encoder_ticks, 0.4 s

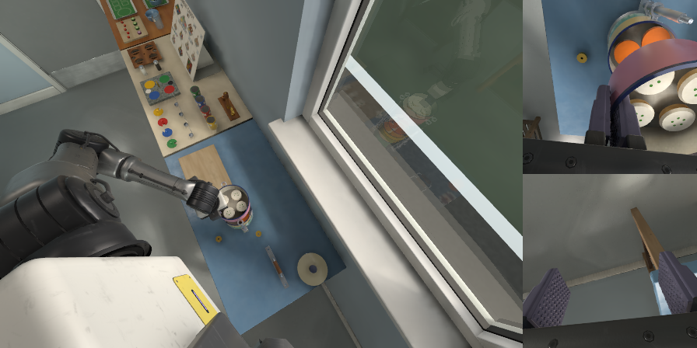R joints -36 29 -95 92 -41 -72 135, -288 -111 166, 0 0 -100, 42 91 0, 94. L joints -7 58 -52 132 25 -78 -45, 185 265 250, 0 0 -100, 95 -31 0, 5. Torso joints 679. Base. Head 46 69. Camera 198 40 1002, 25 26 -93, 72 -69 0
1636,2375,971,3100,1584,1226,3585,94,1970,2708,1454,3544,2336,1159,1541,5,679,0,0,2048,2576,2831

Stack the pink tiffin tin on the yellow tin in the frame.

1636,2375,971,3100,1584,1226,3585,94,1966,2685,1441,3491,2317,1195,1527,0,679,0,0,2048,2575,2831
